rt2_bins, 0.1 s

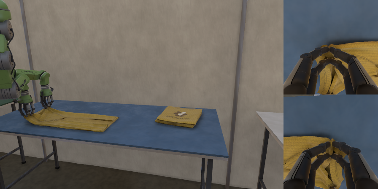R 334 -54 67, 0 0 -100, 6 100 0, 1, tips 18 -7 145, 18 10 146, -18 5 147, -18 -11 147. L 541 -65 66, 0 0 -100, -5 -100 0, 0, tips 18 3 147, 18 -12 146, -18 -5 148, -18 4 146. Base. Camera -842 -1163 548, 95 21 -24, 21 -98 -2

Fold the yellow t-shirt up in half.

0 129 125 135 128 128 128 255 128 128 128 128 128 128 128 128 128 128 128 128 128 126 135 128 128 128 255 128 128 128 128 128 128 128 128 128 128 128 128 128 128 128
